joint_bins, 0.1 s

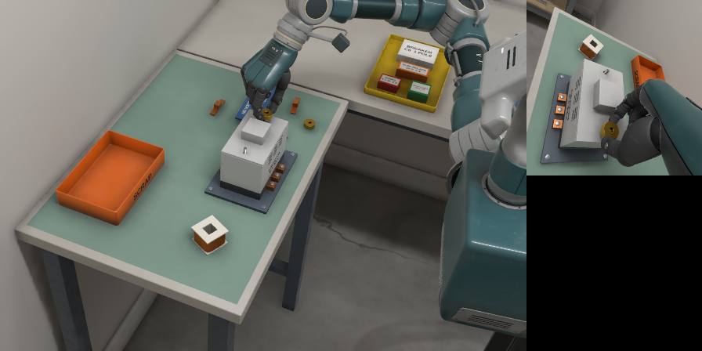R joints 129 80 -116 110 118 -67 -31, 455 -273 125, 0 -1 -100, 54 84 -1, 10, tips 14 30 124, 16 64 125, 7 46 63, -10 43 56, -22 42 51. Torso joints 527. Base. Camera 294 740 977, 11 -70 -71, -97 -22 7

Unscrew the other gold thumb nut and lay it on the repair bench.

118 116 133 113 144 108 85 0 128 128 128 128 128 128 128 128 128 128 128 128 128 128 128 128 128 128 128
